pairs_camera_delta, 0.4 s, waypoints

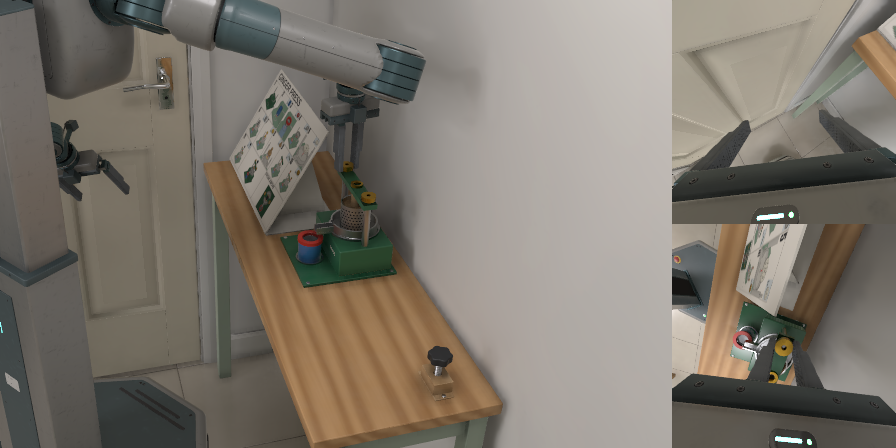R 25 -140 1882, -5 85 52, 87 -22 45, 31. L -624 -85 2144, 25 45 86, 97 -12 -22, 128. Base. Camera 1059, 5 -85 -52

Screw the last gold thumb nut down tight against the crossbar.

R: position x=-1 y=+0 z=+0 rotation rx=+0.5 ry=-9.2 rz=-5.5 grip=+10 | L: position x=+0 y=+0 z=+0
